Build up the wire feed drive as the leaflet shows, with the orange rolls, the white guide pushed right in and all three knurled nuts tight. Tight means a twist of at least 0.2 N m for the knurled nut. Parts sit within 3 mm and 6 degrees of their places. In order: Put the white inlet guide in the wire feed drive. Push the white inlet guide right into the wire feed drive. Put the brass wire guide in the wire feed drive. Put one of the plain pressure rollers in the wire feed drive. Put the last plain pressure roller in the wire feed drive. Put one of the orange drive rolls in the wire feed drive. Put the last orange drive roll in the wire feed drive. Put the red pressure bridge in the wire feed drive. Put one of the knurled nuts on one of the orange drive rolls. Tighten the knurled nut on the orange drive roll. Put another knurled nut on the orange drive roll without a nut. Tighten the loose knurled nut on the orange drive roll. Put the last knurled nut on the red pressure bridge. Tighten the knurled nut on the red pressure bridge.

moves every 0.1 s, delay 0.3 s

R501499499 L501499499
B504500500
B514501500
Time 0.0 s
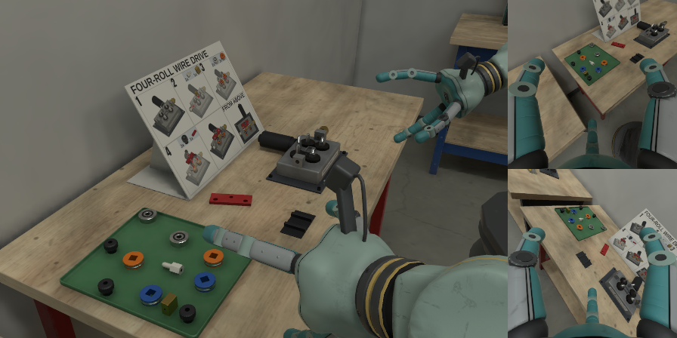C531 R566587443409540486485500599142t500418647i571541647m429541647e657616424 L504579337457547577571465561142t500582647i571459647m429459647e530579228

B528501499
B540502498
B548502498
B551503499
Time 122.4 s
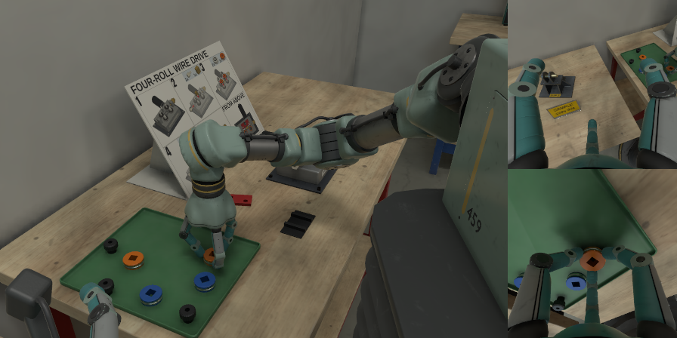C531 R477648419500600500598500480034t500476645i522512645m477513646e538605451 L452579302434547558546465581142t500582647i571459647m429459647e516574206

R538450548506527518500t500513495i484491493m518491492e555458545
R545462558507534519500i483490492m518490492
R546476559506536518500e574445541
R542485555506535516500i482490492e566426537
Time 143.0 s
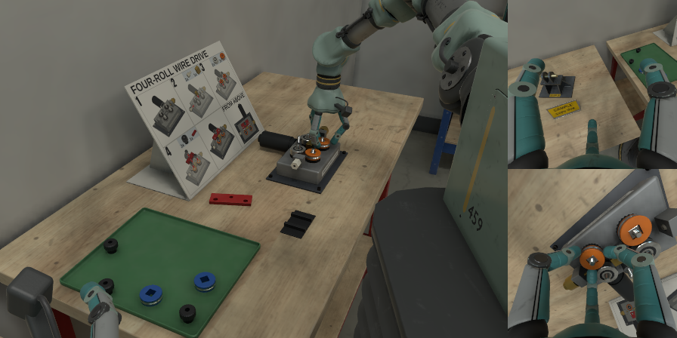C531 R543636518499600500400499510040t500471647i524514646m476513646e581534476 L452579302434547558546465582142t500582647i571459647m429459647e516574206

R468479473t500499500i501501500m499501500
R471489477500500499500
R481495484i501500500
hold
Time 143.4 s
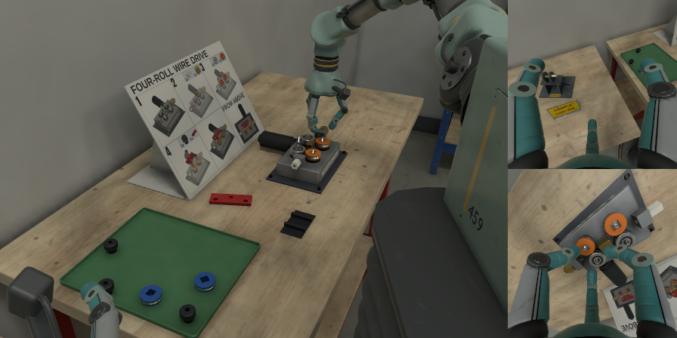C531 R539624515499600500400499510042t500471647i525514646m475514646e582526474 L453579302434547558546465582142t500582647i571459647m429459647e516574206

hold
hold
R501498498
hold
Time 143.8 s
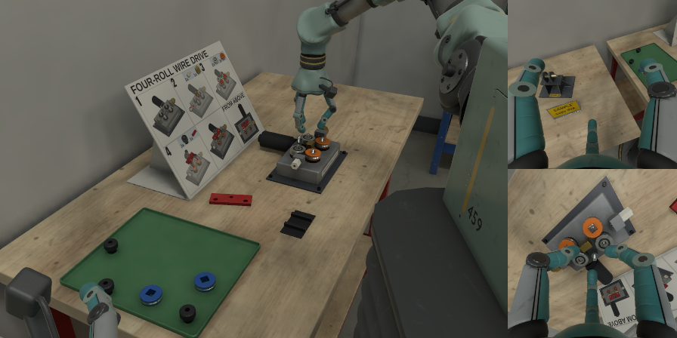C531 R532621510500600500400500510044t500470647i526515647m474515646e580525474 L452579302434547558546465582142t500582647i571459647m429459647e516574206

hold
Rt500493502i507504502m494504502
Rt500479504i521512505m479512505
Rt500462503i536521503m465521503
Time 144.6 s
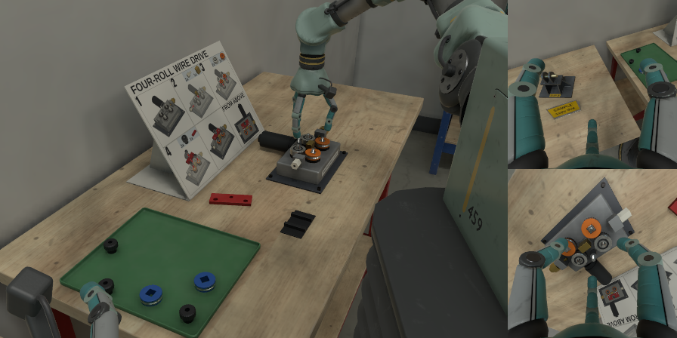C531 R531621509500600500400500510100t500442651i551529652m449529651e580525474 L452579302434547558546465582142t500582647i571459647m429459647e516574206

hold
Rt500499500
R499499497502500501500t500510500i495497500m506496500
R494499492506500502500t500513500i490494500m511494500
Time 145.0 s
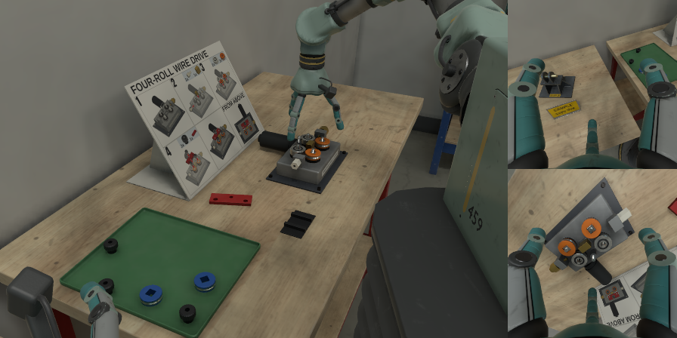C531 R531621509500600500400500510142t500418647i570541647m430541647e580525474 L452579302434547558546465582142t500582647i571459647m429459647e516574206

R487499483511500505500i490494500m511494500
R477498472517500507500t500508499i491495499m510494500
R466498461519500510500t500506500i491495500m510494500
R455500449517499512500t500505500i490494500m510494500
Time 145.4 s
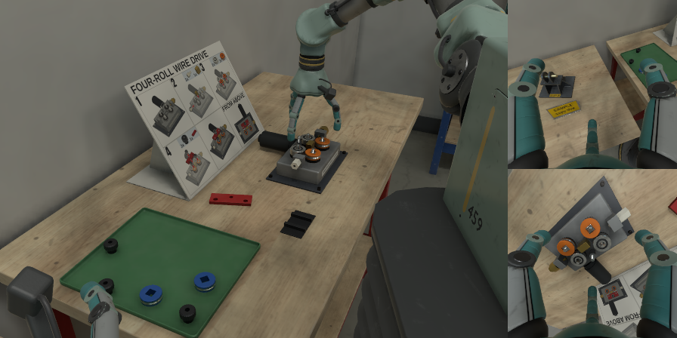C531 R530622509499600503400499510129t500428647i563537647m437536647e580524474 L452579302434547558546465582142t500582647i571459647m429459647e516574206

R446503442512499512500t500505500i490494500m510494500
R441507439505499510500t500507500i490494500m510494500
R443511443499499506500t500508500i490494500m510494500e480548514
R451515452494500501500t500508500i490494499m510494498e488572517
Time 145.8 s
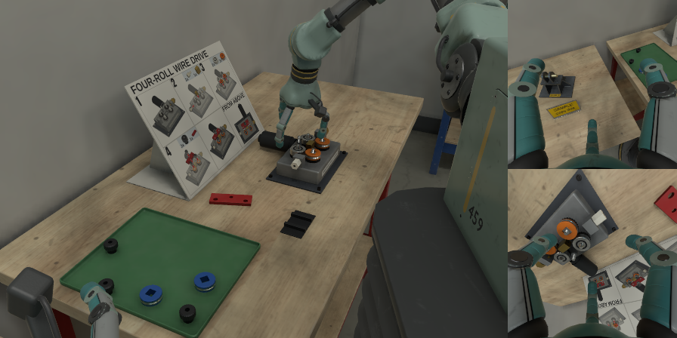C531 R520622498491597522401489508107t500435647i552530647m449529647e577518472 L453579302434547558546465582142t500582647i571459647m429459647e516574206

R460519461490500498500t500508500i490494496m510494494e492593515
R468521469488500495500t500509499i490494491m510494490e497616509
R474528475486500492500t500509499i490494488m505497494e488629497
R478536478484500489500t500511496i496498494m504498494
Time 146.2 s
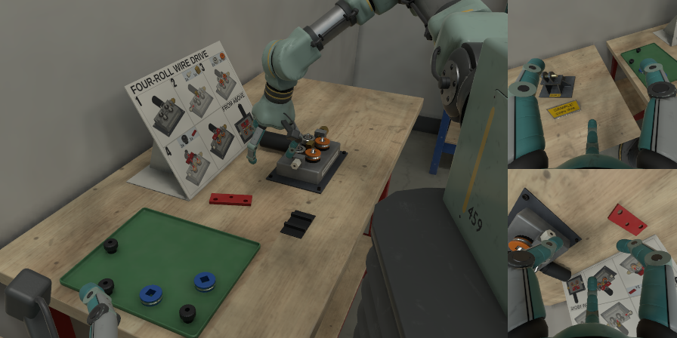C531 R502626481485597521402483507082t500444647i540523646m461523646e571528475 L452579302434547558546465582142t500582647i571459647m429459647e516574206

R484538483486499489500t500512492i497498495m503498495
R489536487490499491500t500512490
R495524492t500505494
R499513496t500503496
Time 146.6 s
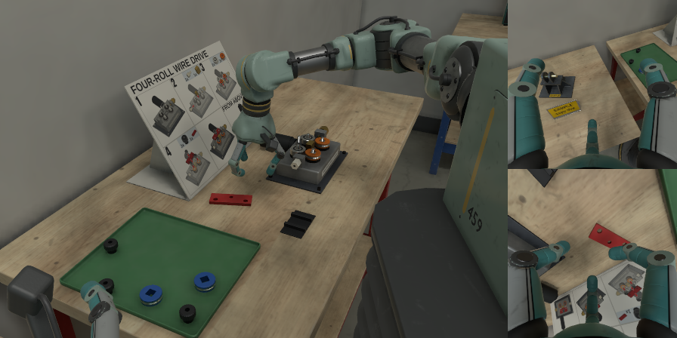C531 R494635474493600506401493511060t500457645i530517636m469518637e569562477 L453579302434547558546465581142t500582647i571459647m429459647e516574206

Rt500502497
Rt500502501i496498499m503498499
Rt500498502i500501500m500501500
Rt500500499i500501500
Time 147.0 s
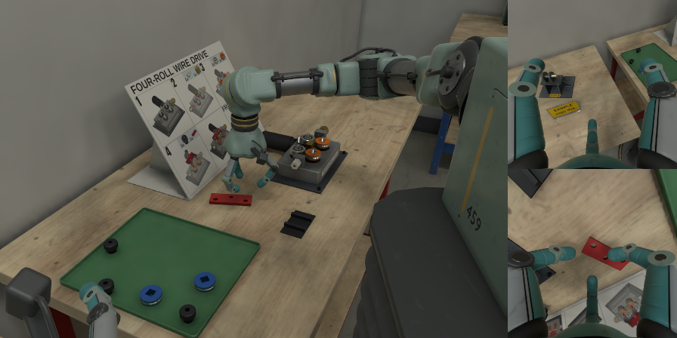C531 R492643471500600500400500510051t500465636i529516634m471516633e563577473 L452579302434547558546465582142t500582647i571459647m429459647e516574206

Rt500501497m499501501
Ri501500500
hold
hold
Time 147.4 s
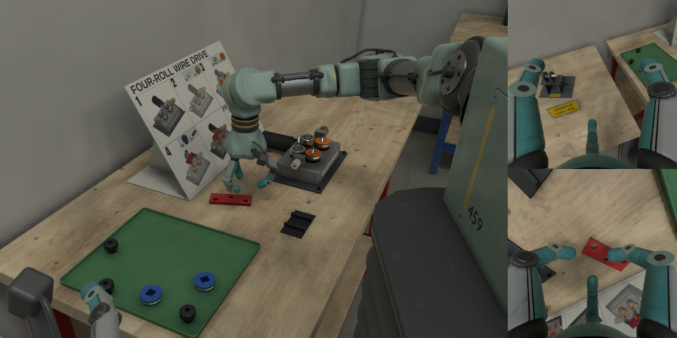C531 R492643471500600500400500510050t500466636i528517634m472517633e563578473 L452579302434547558546465582142t500582647i571459647m429459647e516574206

hold
R502503499
R502509499500499500500
R502517498
R502521498
R502522498
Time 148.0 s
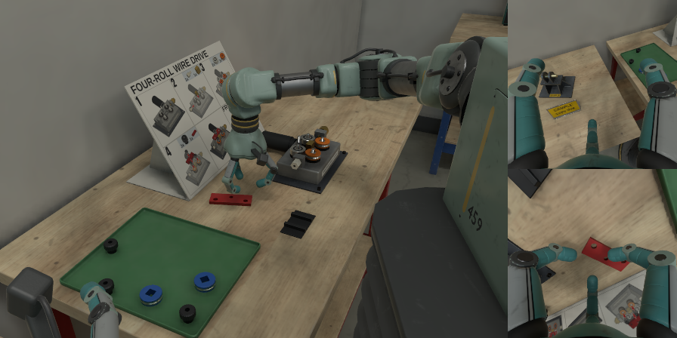C531 R492644471500600500400500510050t500467634i528516634m472517634e563578473 L452579302434547558546465582142t500582647i571459647m429459647e516574206

R502522499
R502518499
R502514499
R501509499
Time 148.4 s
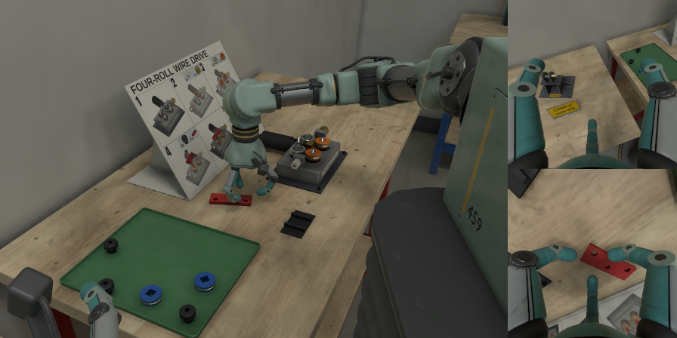C531 R492650471500600500400500509050t500467634i528516634m472517634e563581472 L452579302434547558546465582142t500582647i571459647m429459647e516574206

R501506499t500504499i496498499m503498499
Rt500511499i490494499m510494499
R501501499500499500500t500511499
Ri495497500m507496500
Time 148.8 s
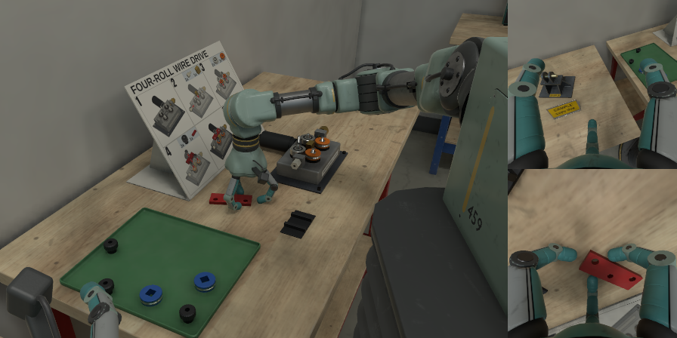C531 R493655471500600500400500509049t500467634i528516634m472516634e563584470 L452579302434547558546465582142t500582647i571459647m429459647e516574206

R502501499500500499500t500502499i497499498m503499498
Rt500503498i494498496m506498496
R502502499500500499500t500505497i490496494m510496494
Rt500506497m511495495
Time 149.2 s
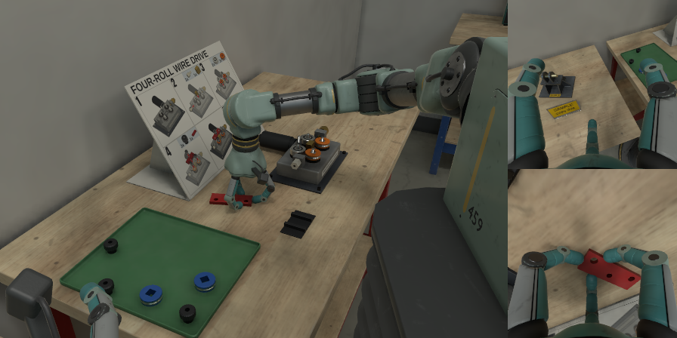C531 R492655471499600500400499508035t500477633i524512634m476513634e562585470 L452579302434547558546465581142t500582647i571459647m429459647e516574206

R502500499t500505497i489495495m511495495
hold
Rt500504498i489496495
Rm511496495
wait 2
R502492499
R502483499501500500500e501494503
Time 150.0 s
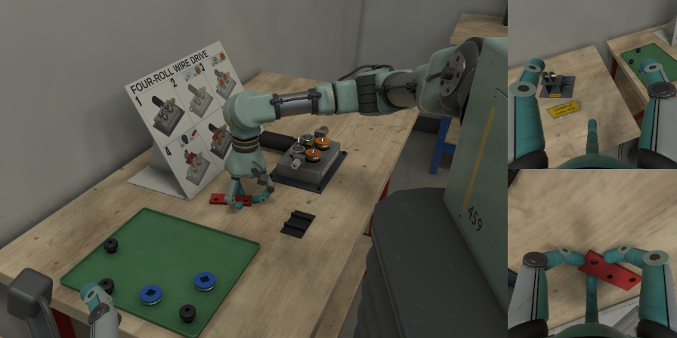C531 R492655471500600500400500508034t500479631i524512632m476512632e562585470 L452579302434547558546465581142t500582647i571459647m429459647e516574206

R503468500503498503500e507482508
R504456502507496506500
R507453505511493509500
R510456508514490510500
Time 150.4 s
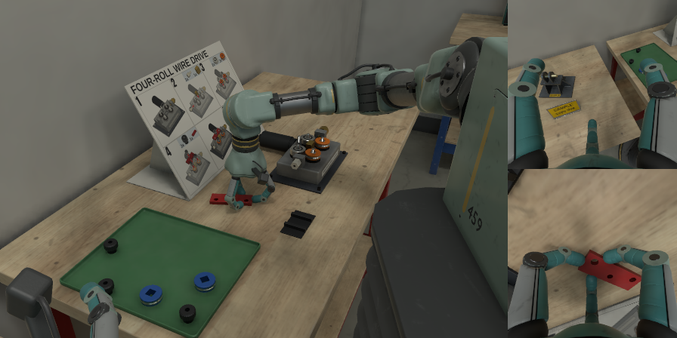C531 R493654471500600500400500508033t500479631i523512632m476512632e562584470 L452579302434547558546465582142t500582647i571459647m429459647e516574206

R513461511515488510500m511497495e519430516
R514463513516487510500
R517467518520483509500
R523470525524478507500
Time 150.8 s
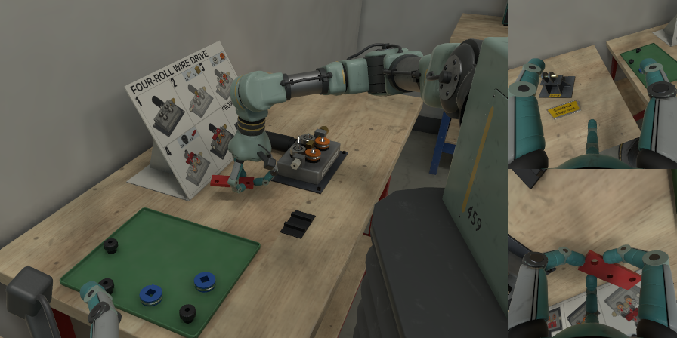C531 R494642473493599509400493502033t500479631i523512632m476512632e568573475 L452579302434547558546465581142t500582647i571459647m429459647e516574206

R530473532527474504500
R539478543526470497500i489497496
R547484554522468489500m511496495
R552490562515466480500e491447483
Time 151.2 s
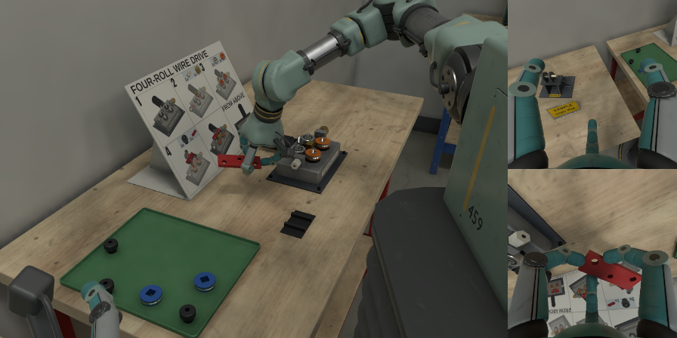C531 R498632479481594528402485484033t500480631i523512632m476513633e569542477 L453579302434547558546465582142t500582647i571459647m429459647e516574206

R552494565507467475500i489498495e473451480
R542495554500473478500e458459479
R529496539496480483500m512497494
R517495526494486489500
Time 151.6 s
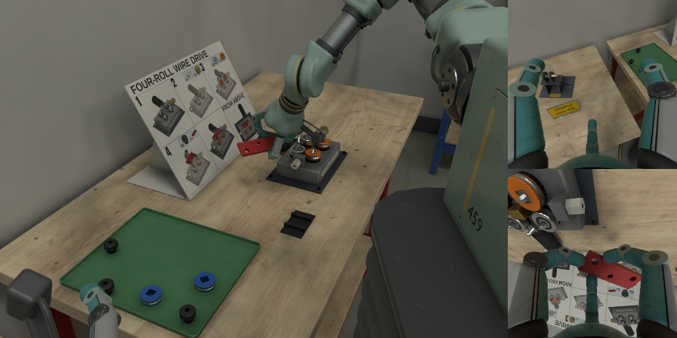C531 R510627494475587542413499452033t500480631i523512632m476513633e569521473 L453579302434547558546465581142t500582647i571459647m429459647e516574206

R513495520493489491500
R510496518493490493500
R508497516493490493500
R508498514492490493500
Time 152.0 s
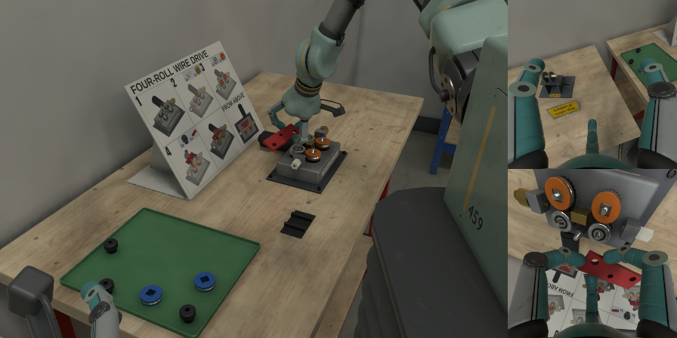C531 R522627508485592536429515431033t500480631i523512632m476513633e556509467 L452579302434547558546465582142t500582647i571459647m429459647e516574206

R511499515490490492500
R516502521486488491500e479537504
R520505526480486490500e500547519
R523510527479487490500t500502499e517550528
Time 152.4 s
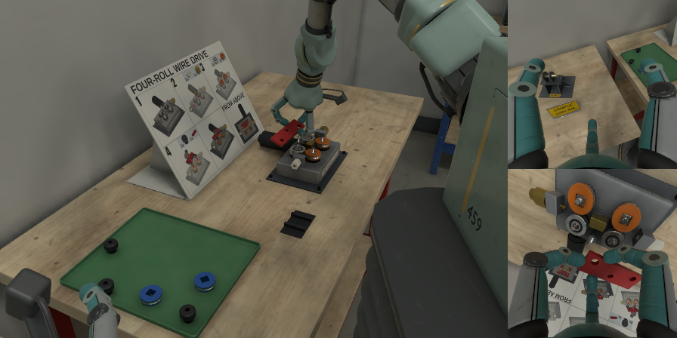C531 R524626514489595528438515423033t500480631i523512632m476513633e531511458 L452579302434547558546465582142t500582647i571459647m429459647e516574206

R520514521483491491500e523544527
R515514512489495494500i489498495e520532520
R508509505
hold
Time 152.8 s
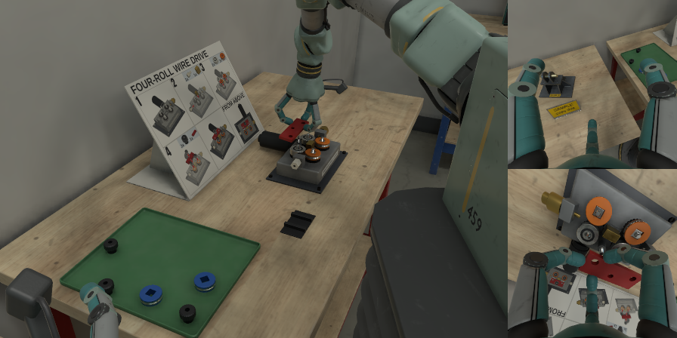C531 R529628521495599510450506414033t500480631i523512632m476513633e528523462 L452579302434547558546465582142t500582647i571459647m429459647e516574206

hold
hold
hold
hold
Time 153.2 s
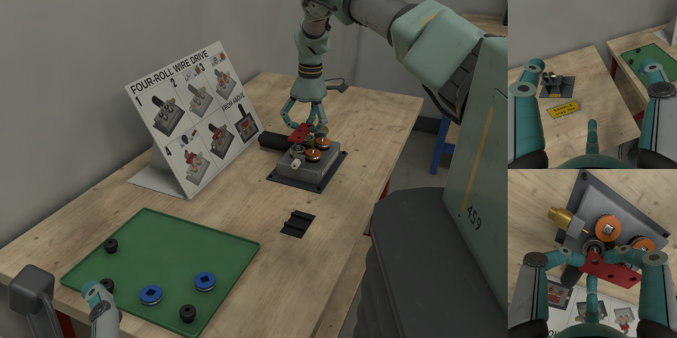C531 R533632524500600500454500411033t500480631i523512632m476513633e533531467 L453579302434547558546465582142t500582647i571459647m429459647e516574206

hold
hold
hold
hold
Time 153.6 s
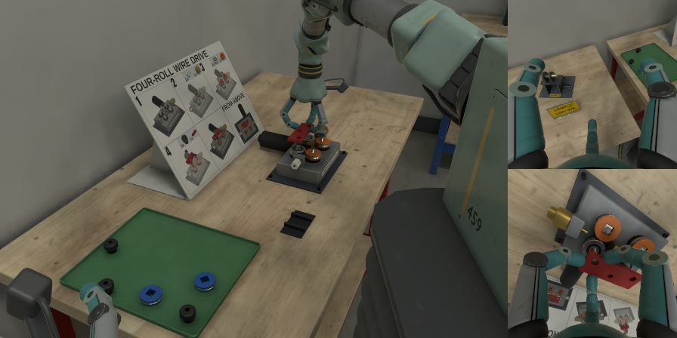C531 R532632524500600500454500411033t500480631i523512632m476513633e533531467 L452579302434547558546465582142t500582647i571459647m429459647e516574206

hold
R501499499500500502500
R501500499500500505500
R502502499500500507500e516497507
R502503499
R502504499m513497493e514500506
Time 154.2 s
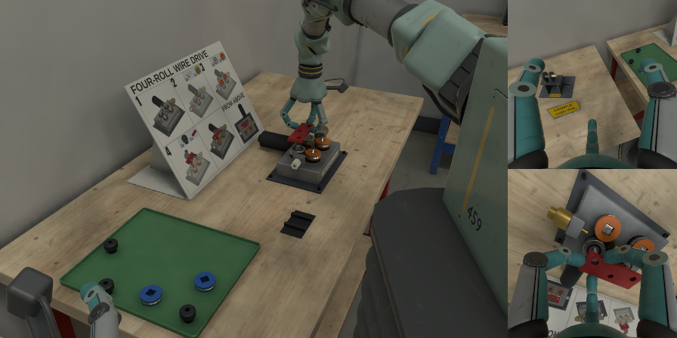C531 R532632524500600500454500411033t500480631i523512632m476513633e533531467 L452579302434547558546465582142t500582647i571459647m429459647e516574206

R501505499t500501500e508502503
R500505499i489499495e509503504
R500505499e506504503
R501505499e506504503
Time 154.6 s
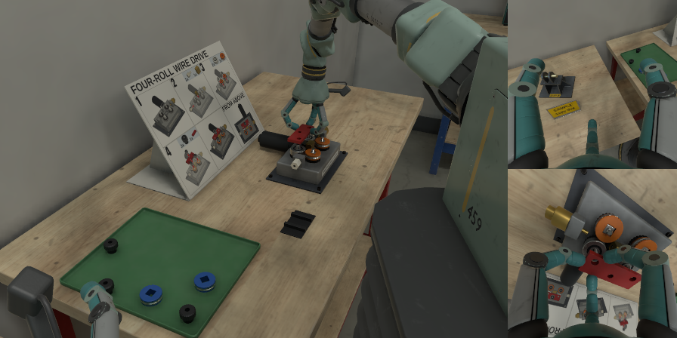C531 R533633524494600500454497411033t500480631i523512632m476513633e538530469 L453579302434547558546465582142t500582647i571459647m429459647e516574206

R501505498t500502499e504504502
R501504498e505504503
R501504499e505505503
R501505499e506505503
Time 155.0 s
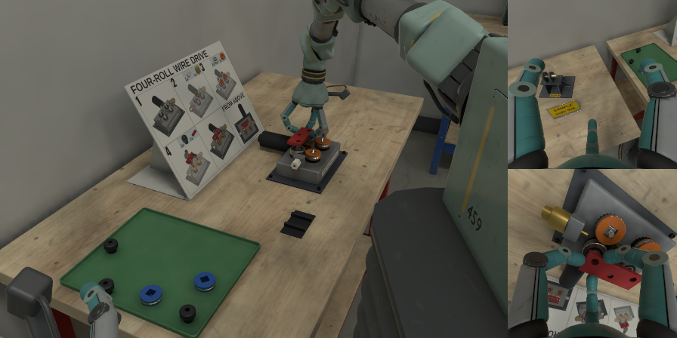C531 R532636524494600500454497411033t500480631i523513632m476513633e540531470 L452579302434547558546465582142t500582647i571459647m429459647e516574206

R501505499e506505503
R501504499
Ri489499496
hold
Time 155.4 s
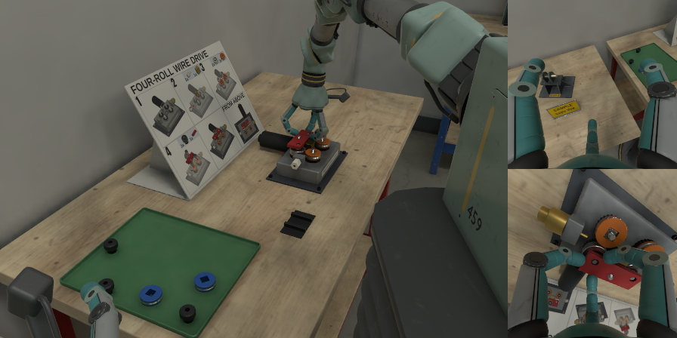C531 R532638524494600500454497411033t500480631i523513632m476513633e542532471 L452579302434547558546465582142t500582647i571459647m429459647e516574206

R501498499
hold
hold
hold
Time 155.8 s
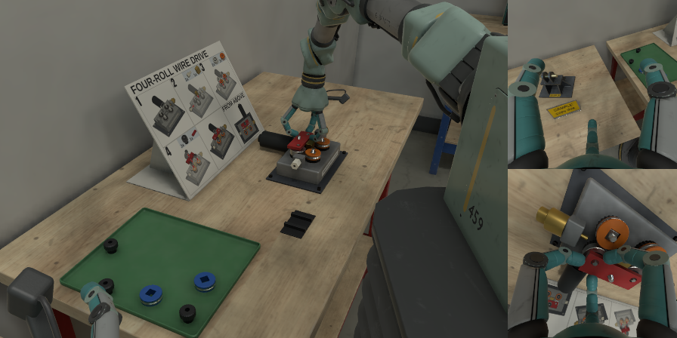C531 R532638524494600500455497411033t500480631i523512632m476513633e543533472 L453579302434547558546465581142t500582647i571459647m429459647e516574206

R501498498t500501500
hold
Ri491498497m511497494
Rt500501500i496500499m505499498
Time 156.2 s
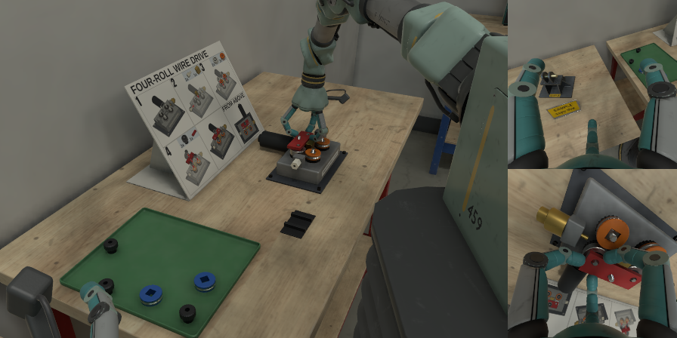C531 R532638524494600500454497411033t500480631i523513632m476513633e544533472 L452579302434547558546465582142t500582647i571459647m429459647e516574206

Rt500500499i500501500m499500500
Rt500498500i501501500m498501500
Rt500497500i503502500m497502500
Rt500495500i504503500m497502500
Rt500493501i505504502m497503501
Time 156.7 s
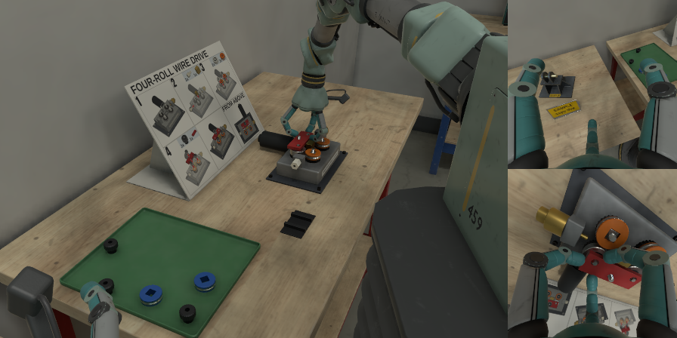C531 R532638524494600500454497411034t500479632i523512632m476513633e543533471 L452579302434547558546465582142t500582647i571459647m429459647e516574206

Rt500493501i505504503m499501500
Ri504505503m501500500
Ri504505503m501500499
Rt500499500
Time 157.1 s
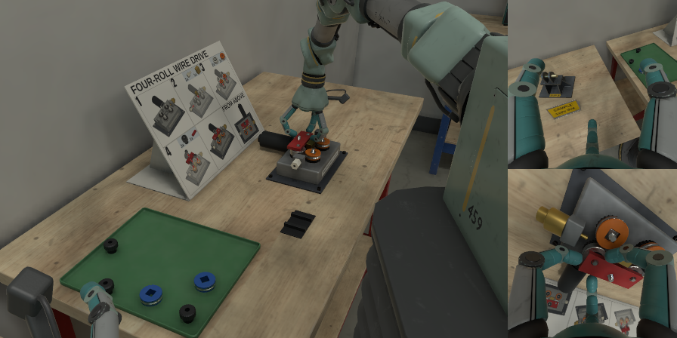C531 R532638524494600500454497411042t500474632i526514632m472515633e544533472 L452579302434547558546465582142t500582647i571459647m429459647e517574206

R502499499t500499500i503506502e504501502
Re507501503
R503499500i503506502
R503498500
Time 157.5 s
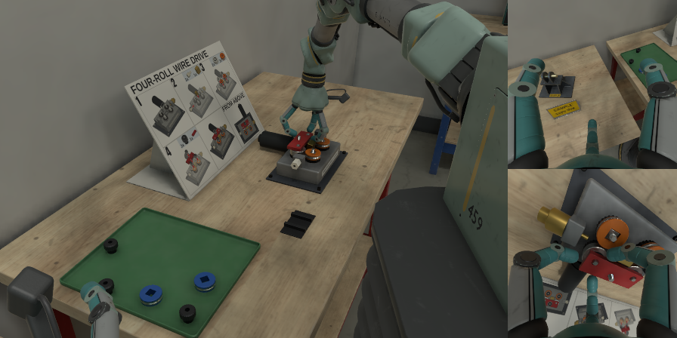C531 R532638524494600500454497411046t500470632i528514633m473516633e544533472 L453579302434547558546465582142t500582647i571459647m429459647e516574206

hold
R503497500i504505502
Ri504504502
Ri504503502
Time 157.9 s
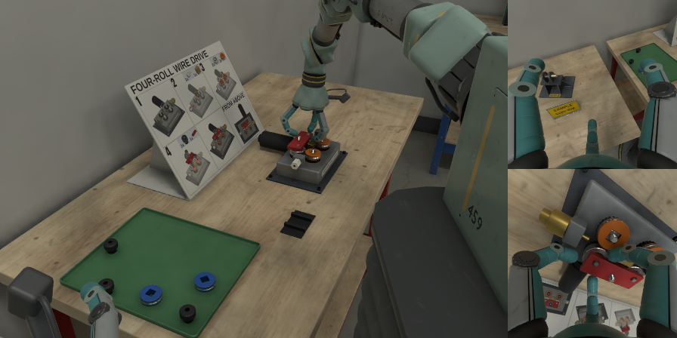C531 R533638525494600500455497411047t500469632i528517634m473516633e546533472 L452579302434547558546465582142t500582647i571459647m429459647e517574206

R501498499
Ri503501501
Ri503500501
hold
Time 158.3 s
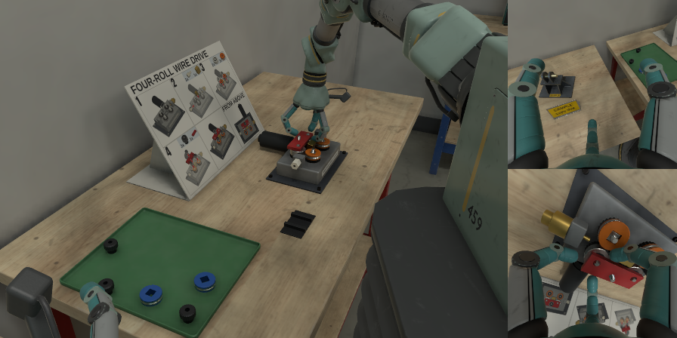C531 R533638525494600500454497411049t500469632i529519634m473516633e546532472 L452579302434547558546465582142t500582647i571459647m429459647e516574206

R501498499i502499501
R501492499
R501483499i502499500
R500468496i501499500
R498454492500500499500i497498498
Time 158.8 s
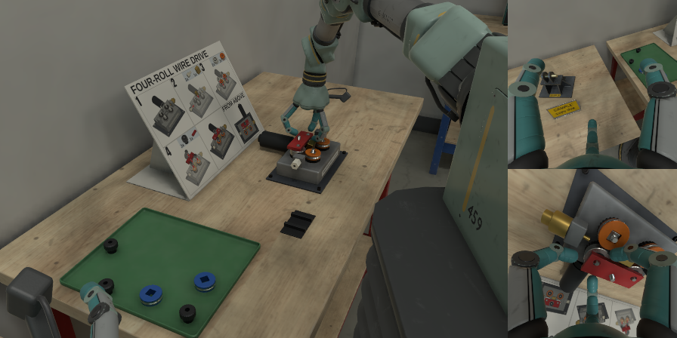C531 R533638525494600500454497411049t500469632i530519635m473516633e546532472 L452579302434547558546465582142t500582647i571459647m429459647e516574206

R492453480500500497500i496498498
R487462467500500496500
R484476461500500495500i498499499
R486487463500500495500
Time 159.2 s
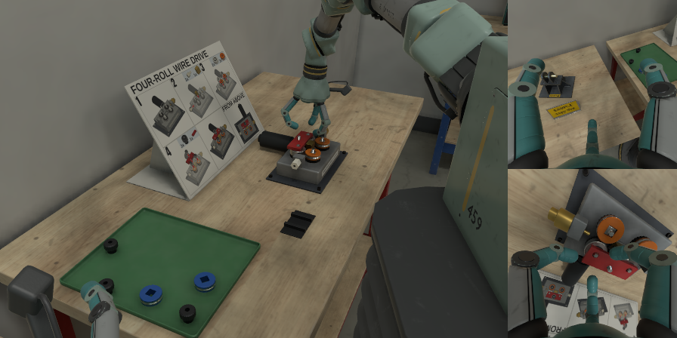C531 R533631524494600500454497411049t500469632i531517635m473516633e546526471 L453579302434547558546465582142t500582647i571459647m429459647e516574206

R491494474
R495497485
hold
hold
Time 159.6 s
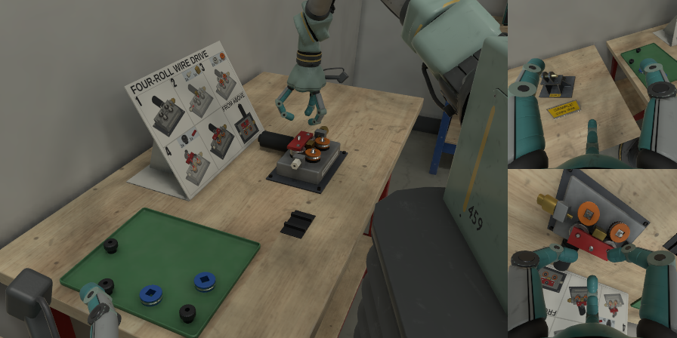C531 R529622515498600500454499411047t500469632i527516633m473516633e539514464 L452579302434547558546465582142t500582647i571459647m429459647e516574206

hold
hold
hold
Rt500496504i503502504m497502504
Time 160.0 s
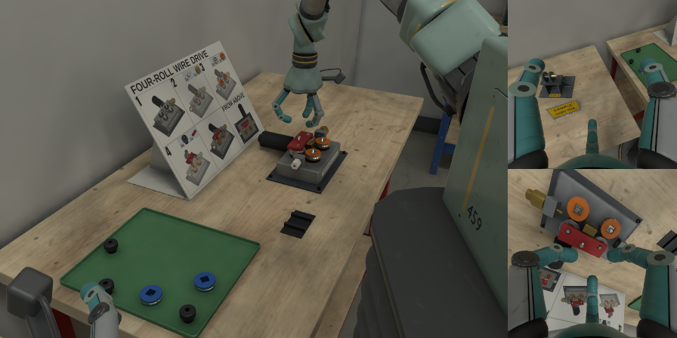C531 R527621511500600500454500411047t500469632i527516633m473516633e536512462 L452579302434547558546465582142t500582647i571459647m429459647e516574206

Rt500485511i515509512m485509512
Rt500468515i531518515m469518515
Rt500458510i537521510m463521510
Rt500467504i526515503m474515504
Rt500479499i517510499m483509499
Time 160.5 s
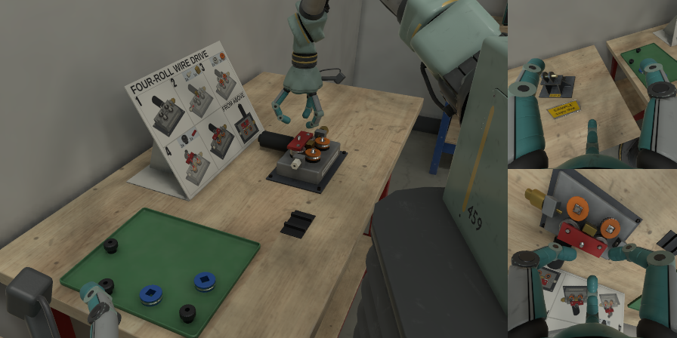C531 R527621511500600500454500411056t500464637i531518637m469518637e536512462 L452579302434547558546465582142t500582647i571459647m429459647e516574206

Ri507504498
hold
hold
hold
